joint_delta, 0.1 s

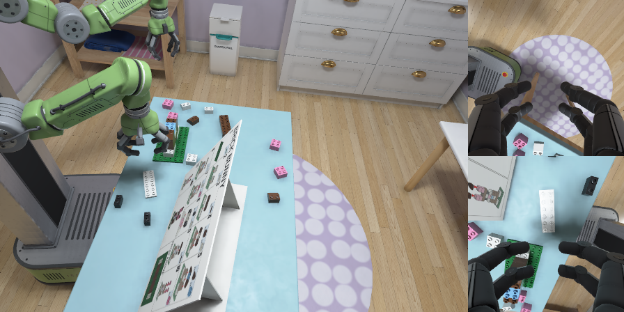R joints -9 -29 55 89 117 156 -65, 370 -134 820, -1 5 -100, -99 -15 0, 37, tips 18 -29 131, 18 24 129, -18 24 129, -18 -25 129. L joints 30 -24 65 67 125 140 -58, 383 386 812, 0 0 -100, 90 44 0, 42, tips 18 28 146, 18 -29 146, -18 -29 147, -18 28 146. Torso joints 665. Base. Camera 529 -751 1498, 10 65 -75, 99 -7 7

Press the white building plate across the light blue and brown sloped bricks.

R552509450514532431480506t500499499i500505501m500505501r500496502 L500500500500500500500501i500500500m500500500r500500500 B500500500
